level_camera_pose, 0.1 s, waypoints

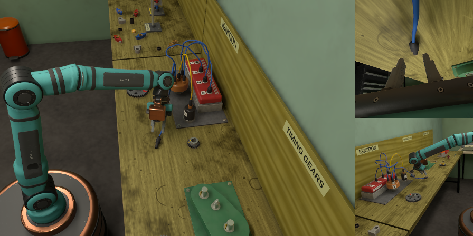R -55 990 911, -7 82 -56, 99 0 -11, 36. Camera 1884, 2 71 71, 100 -3 0
R486748478493582444599500489036

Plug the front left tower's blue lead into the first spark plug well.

R487750477494582444599500490036
